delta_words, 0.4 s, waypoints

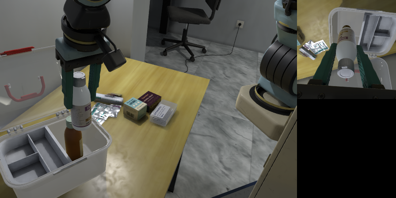R -109 304 424, -13 98 16, -77 0 -63, 40. Camera 1241, 5 57 82, 100 -9 0

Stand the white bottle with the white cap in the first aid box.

R right 1 down 51 near 3 close 10
